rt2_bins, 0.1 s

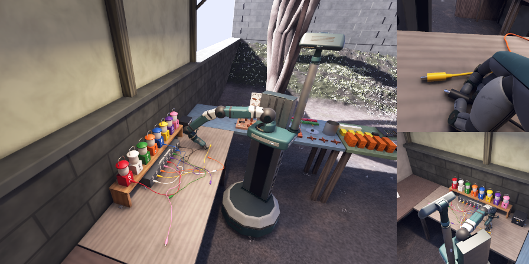R 212 -439 755, -49 9 -87, 17 99 0, 1, tips 18 35 105, 19 58 106, 7 44 71. Base. Camera 1326 435 1752, -65 -56 -51, -66 75 2

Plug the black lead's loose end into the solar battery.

0 128 127 131 128 128 128 255 128 128 128 128 128 128 128 128 128 128 128 128
